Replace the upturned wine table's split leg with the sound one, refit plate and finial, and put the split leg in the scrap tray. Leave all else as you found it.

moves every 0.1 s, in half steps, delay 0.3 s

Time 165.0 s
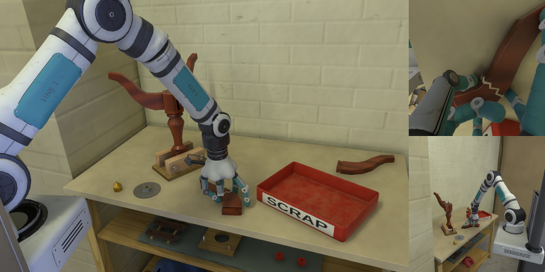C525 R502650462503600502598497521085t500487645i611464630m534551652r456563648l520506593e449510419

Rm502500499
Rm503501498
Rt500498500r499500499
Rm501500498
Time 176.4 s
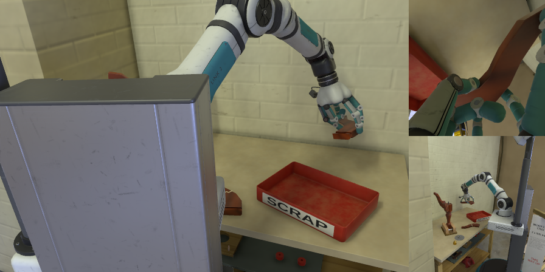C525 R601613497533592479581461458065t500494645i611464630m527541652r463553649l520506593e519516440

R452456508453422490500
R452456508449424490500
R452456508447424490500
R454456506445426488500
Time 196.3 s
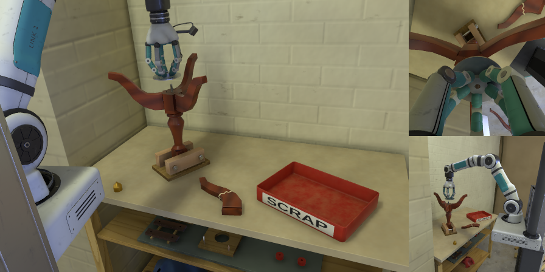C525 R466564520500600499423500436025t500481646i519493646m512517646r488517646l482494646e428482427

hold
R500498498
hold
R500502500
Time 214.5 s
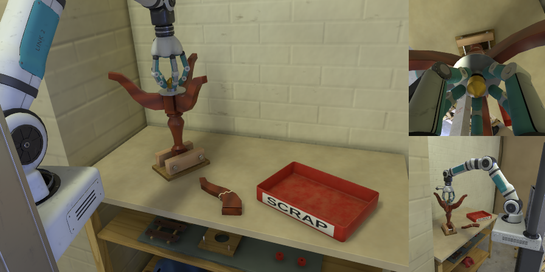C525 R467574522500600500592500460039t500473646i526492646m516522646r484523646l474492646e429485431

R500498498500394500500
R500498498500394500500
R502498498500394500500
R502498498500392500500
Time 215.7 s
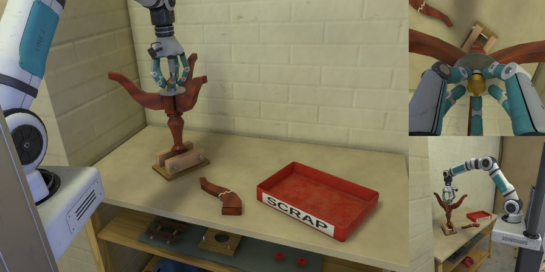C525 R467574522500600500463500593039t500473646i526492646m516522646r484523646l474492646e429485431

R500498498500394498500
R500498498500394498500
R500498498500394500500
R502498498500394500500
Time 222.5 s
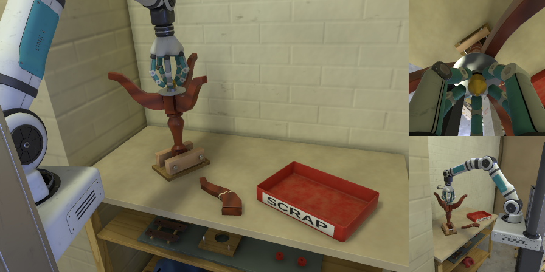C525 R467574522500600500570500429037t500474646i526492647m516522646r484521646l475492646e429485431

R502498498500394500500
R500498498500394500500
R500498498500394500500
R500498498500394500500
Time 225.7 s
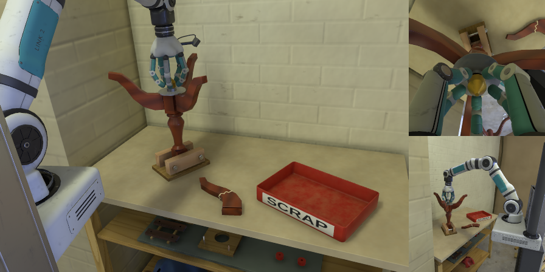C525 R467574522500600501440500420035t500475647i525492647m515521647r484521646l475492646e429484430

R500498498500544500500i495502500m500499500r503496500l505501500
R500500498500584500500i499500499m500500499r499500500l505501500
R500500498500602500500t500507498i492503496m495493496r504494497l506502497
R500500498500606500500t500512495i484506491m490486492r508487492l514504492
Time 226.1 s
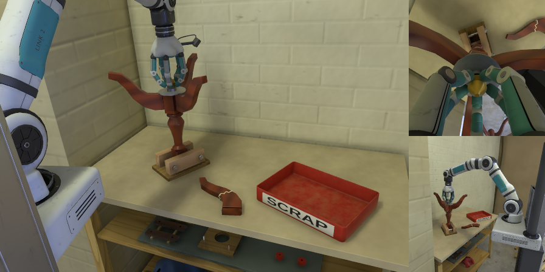C525 R467574522500600500438500422027t500479648i520493647m513517647r487518647l480494647e429484431

R500500498500606502500t500517492i477509486m486481487r513481487l521506486
R500498498500606502500t500515492m486482487
R500498498500606500500r512483488
R498498498500606500500l520504488
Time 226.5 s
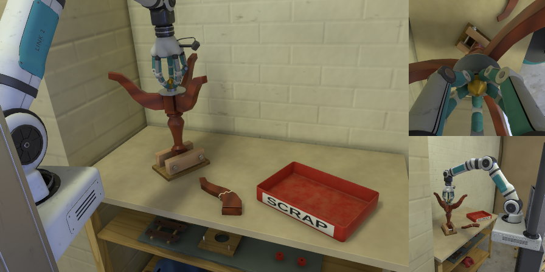C525 R467574522500600500402500479025t500480646i518492647m512516647r488517647l482495647e429484431

R498498498500606500500i479510486
R500498498500608500500
R500498498502608500500
R500498498502606500500
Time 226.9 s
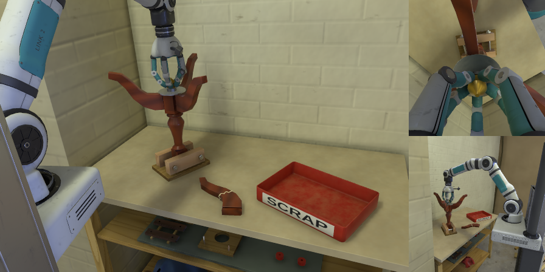C525 R467574522500600500416500554023t500481646i518492647m512515646r489517646l482495646e429485431

R500498500500606500500
R500496500500606502500
R500496500502606500500i480511487l520503488
R500496500502606500500
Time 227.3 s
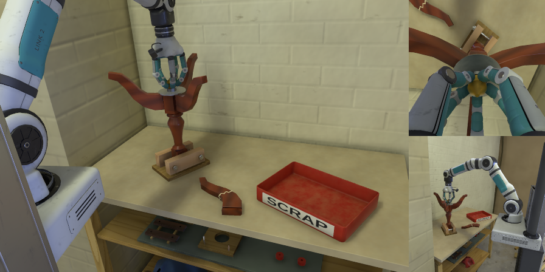C525 R467574522501600501479500598023t500481646i517492647m512515646r489517646l482495646e429484430

R500496500500606500500
R500496500500606500500
R500496500502608500500
R500496498502608500500
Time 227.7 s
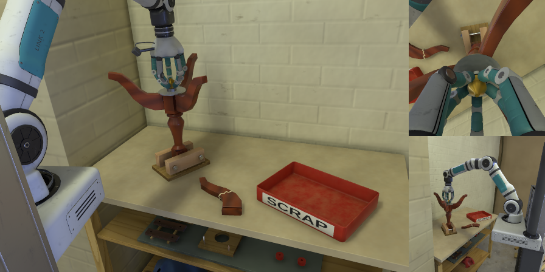C525 R467574522501600500554500584023t500481646i517492647m512515646r488516646l482495646e429485431

R500496498502606500500
R500496500500606500500
R500496498500606500500
R502496498500606500500
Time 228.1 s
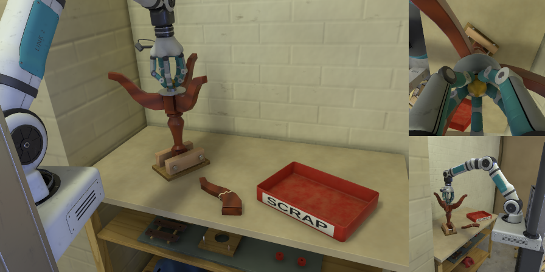C525 R467574522500600500598500520023t500481646i518493647m512516646r488516646l482495646e429485431

R502496498502606500500
R500496498500606500500
R500496498500606500500
R500496498500606500500
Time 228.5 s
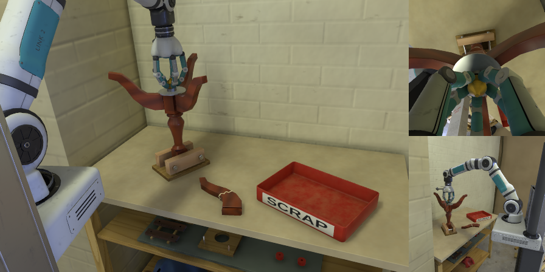C525 R467575522500600500584500445023t500481646i518493647m512516646r488516646l482495646e429485431

R500496498500606500500t500515491i480511487m486483487
R500496498500580500500
R500496498500538500500
Rt500513493i483510489m488485489r511486490l517502491
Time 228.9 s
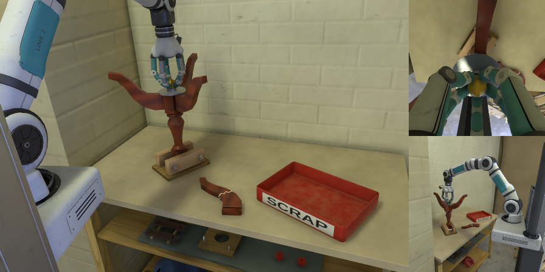C525 R467575522500600500520500402023t500481646i518493647m512516646r488517646l482495646e429485431

Rt500511495i486509492m490487492r509488493l514501493
hold
Ri486509491r509488492
hold
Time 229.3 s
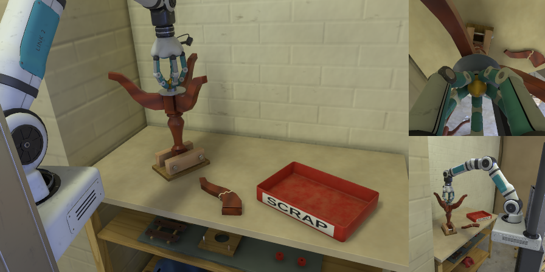C525 R467575522500600500484500401024t500481646i518493647m511516646r488517646l482495646e429485431

R500496496
R500494496
hold
Rt499511494m490487491l513501493
hold
Rt500509496i489507494m492490494r507491495l510501495
Rt500503499i497502499m498497499r502497499l503501499
Rt500499500i501500500m501500500r500501500l499500500
Rm500501500
R500498498500498500500t500500499i501500499m500501499r500501499
Rt500500499m500501499r499501499l500500499
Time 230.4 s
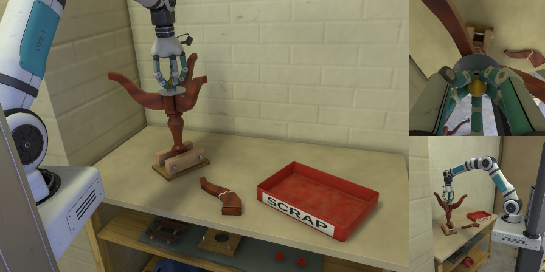C525 R467574522500600500484500401025t500480647i518493647m512516647r488517647l481494647e429485431

R500498498500488500500t500497499i503500499m502503499r498503499l497499499
R500498498500452500500t500494500i506499500m503504500r497504500l494497500
R500498498500414500500i505499500l495498500
R500500498500398500500t500497500r499501500
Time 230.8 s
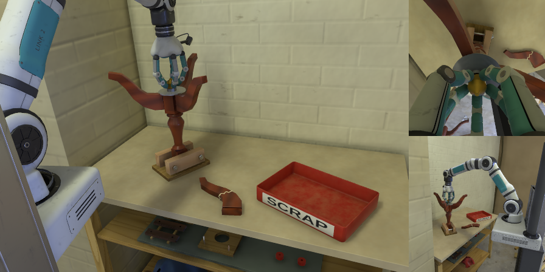C525 R467574522500600500485500401028t500479647i520492647m513518647r487519647l480494647e429485431

R500498498500394500500i501500500
R500498496500394500500r500499500
R502498496502394500500t500501500
R502498498500394500500
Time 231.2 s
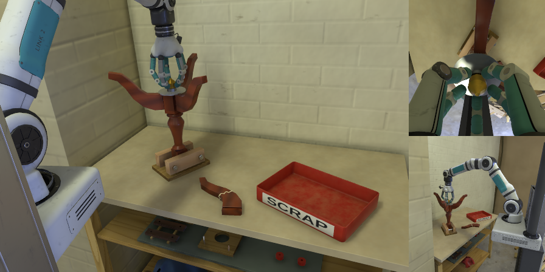C525 R467574522500600500537500407038t500473647i525491647m515522647r484522646l475492646e429485431

R502498498500394500500
R500500498500394500500
R500498498500394500500
R500498498500394500500
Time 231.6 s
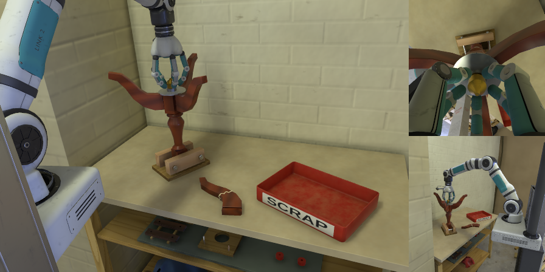C525 R467574522500600500592500461037t500474646i525491647m515522647r484521646l475492646e429485431

R500498498500394500500
R500498498500394500500
R500498498500394500500
R502498498500394500500
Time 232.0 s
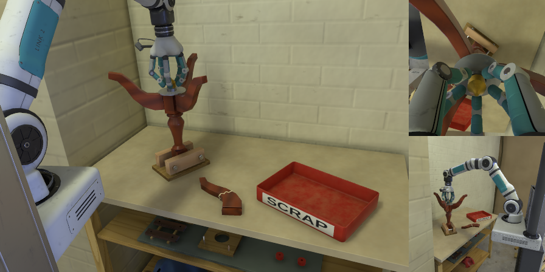C525 R467574522500600500593500538037t500474646i525491647m515522647r484521646l475492646e429485431

R502498496500394500500
R500498496500394500500
R500498498500394500500
R500498498500394500500
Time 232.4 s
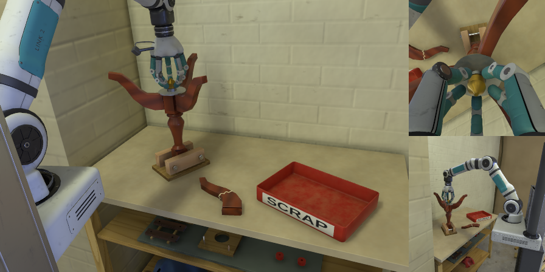C525 R467574522500600500539500592037t500474646i525491647m515522647r484521646l475492646e429484431

R500498498500394500500
R500498498500394500500
R500498498502394500500
R502498498502394500500
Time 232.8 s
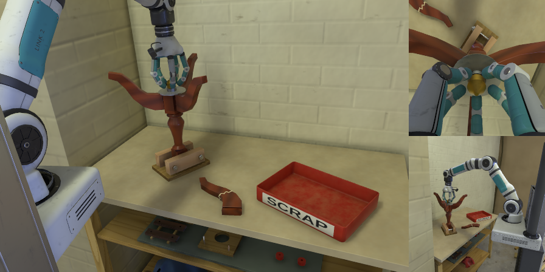C525 R467574522500600500462500593037t500474646i525491647m515522647r484521646l475492646e429484430

R502498498500394498500
R500500498500394498500
R500500498500394500500
R500498496500394500500
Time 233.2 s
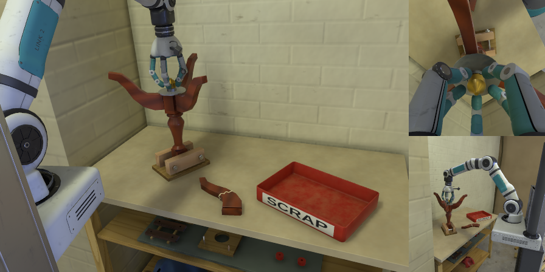C525 R467574522500600501408499539037t500474646i525491647m515522647r484521646l475492646e429484430

R500498498500394500500
R500496498500394500500
R500498498500424500500
R502498498502468500500
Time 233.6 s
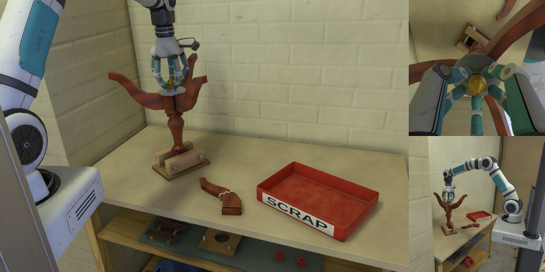C525 R467574522500600500408500462037t500474646i525491647m515522647r484521646l475492646e429484431

hold
R500498496500500500500
Ri499501500m500499500
R500500498t500504500i496502500m498496500r502497500l504501500
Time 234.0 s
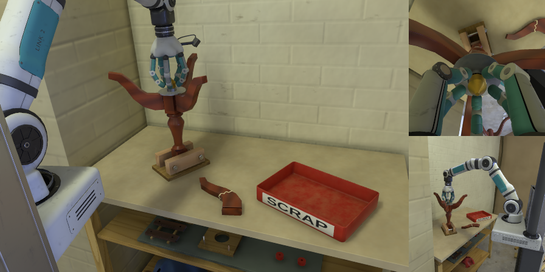C525 R467574522500600500440500420037t500474646i525491647m515522647r484521646l475492646e429485431

R502502498i495502500m497496500r503497500
Rt500505500i494502500m497496500r503496500l504501500
R500500496500502500500t500505500i494502500m497495500r503496500l505501500
Rt500505500i494502500m497495500r503496500
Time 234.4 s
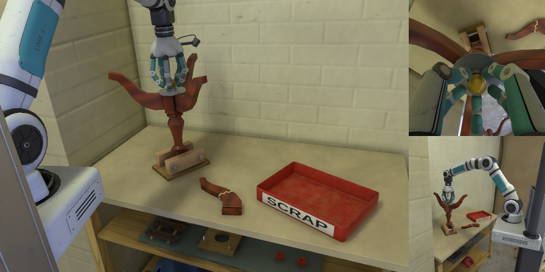C525 R467574522500600500440500420035t500475646i524492647m515521647r485521646l475492646e429485431

R500498498500502500500t500499500i499500499m500499499r503496500l505502500
R500498498500532500500t500505497i493502496m496495496r503496497l505502497
R500500498500574500500t500511495i485505492m491488492r507490493l513504493
R500498498500600500500t500515492i480507488m487484489r510485489l517505489
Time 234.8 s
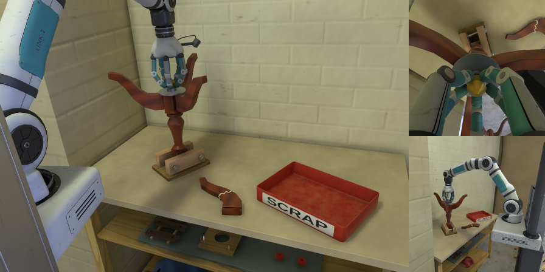C525 R467575522500600500439500420026t500479647i519494648m513517648r488517647l480493647e429484431

R500498496500606500500t500512494i483506490m489486491r508487492l515504492
R500498496502606500500t500514492i480507488m488483489r510485490l517505490
R500496496502606500500t500515492i478507487m488481488r511483489l519506489
R500496498500606502500
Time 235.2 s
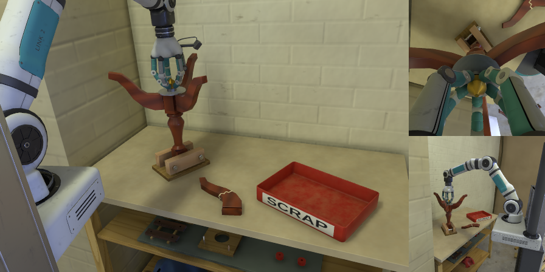C525 R467575522500600500411500455024t500480647i518494647m512516646r489516646l481494646e429485431

R500496498500606502500i479507487r511483488
R500496498500606500500
R500496498500606500500
R500496498500606500500
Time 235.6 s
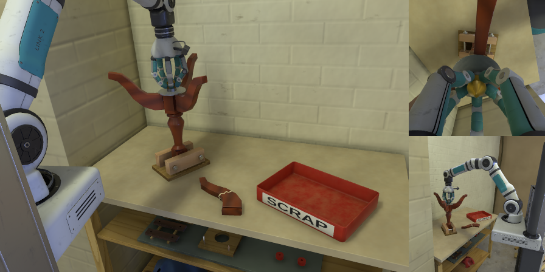C525 R467575522500600501405500531023t500480646i518494647m511516646r489516646l481494646e429484430

R500496496500606500500
R500496496500606500500
R500496496500608500500
R500496496502608500500
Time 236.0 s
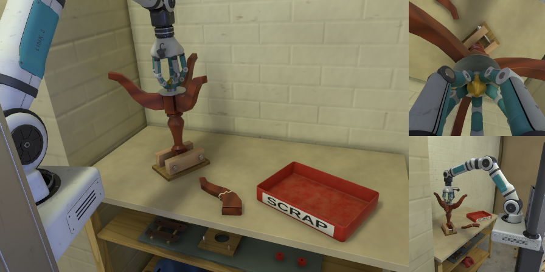C525 R467575522500600500455500589023t500480646i518494647m511516647r489516646l482494646e429484430

R500496496502606500500
R500496496500606502500
R500496498500606502500m489480487l519507488
R500496496500606500500
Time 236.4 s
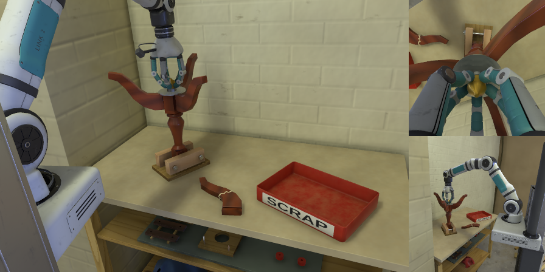C525 R467575522501600500532499595023t500480646i518494647m511516647r489516646l481494646e429484430

R500496496500606500500
R500496498500606500500
R500496498500606500500
R500496496500608500500
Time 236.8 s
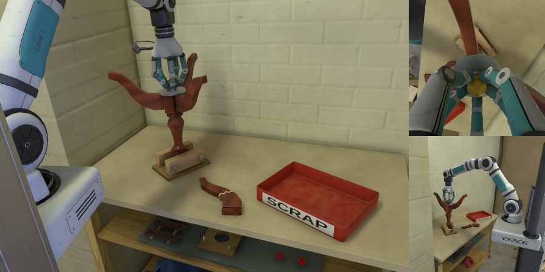C525 R467575522500600500589500545023t500480646i518494647m512516647r489516646l482494646e429484430

R500496496500608500500
R500496498500606500500
R500496498500606500500
R500496496500606500500
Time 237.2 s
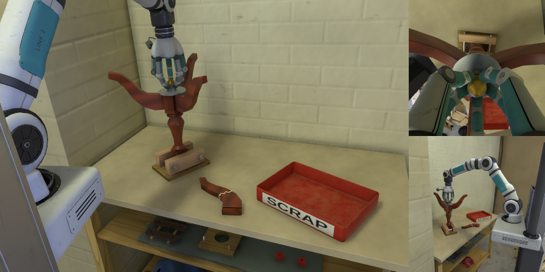C525 R467575522500600500595500468023t500480646i518494647m512516647r489516646l482494646e429485431

R500496496500606500500
R500496498500606500500
R500494498502590500500
R500494496502550500500
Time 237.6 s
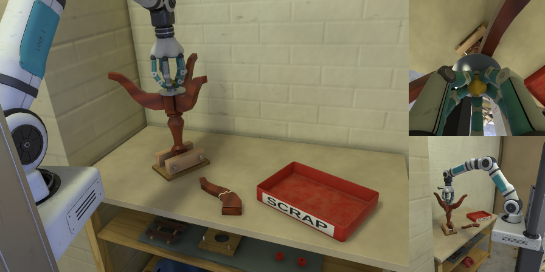C525 R467575522500600500544500410023t500480646i518494647m512516647r489516646l482494646e429485431

R500496496500516500500m489480487l519506489
hold
hold
R500494498t500509495i487505493m493488493r506489494l512504494
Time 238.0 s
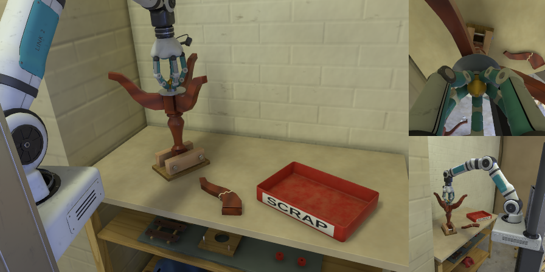C525 R467575522500600500485500401023t500480646i518494647m512516647r489516646l482494646e429484430

Rt500502499i498501499m499498499r501498499l502501499
Rt500499500i501500500m500501500r500501500l499500500
R500494498500498500500
Rt500500499i500500499m500500499r500500499l500500499
R500496498500492500500t500499499i500500499m501500499r499500499l499500499
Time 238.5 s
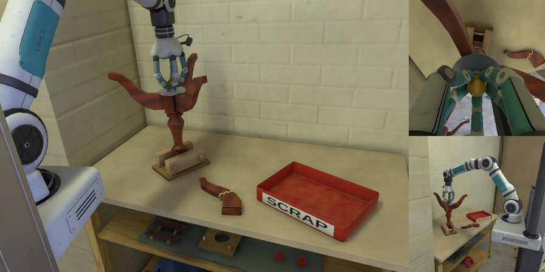C525 R467575522500600500484500401025t500479647i519494647m513517647r489516646l481493647e429485431

R500498498500456502500t500496499i503499499m503503499r497503499l496499499
R500498498500418500500t500495500i506498499m504504499r496505500l494498500
R502498498500400500500t500497501m503504500r497504501l496499501
R500498496500396500500i503499500m501502500
